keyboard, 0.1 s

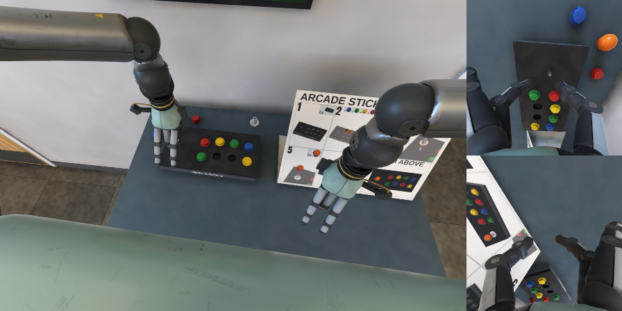R 240 551 204, -1 100 0, -48 0 -88, 37, tips 0 -28 145, 23 98 133, 0 26 146, -23 98 133. L -176 563 393, 0 100 -1, 15 1 99, 36, tips 0 28 145, 23 -102 130, 0 -26 146, -23 -102 130. Base. Head 8 60. Camera 1475, 0 87 50, 100 0 0

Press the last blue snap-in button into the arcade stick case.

L> a17 f2 w12
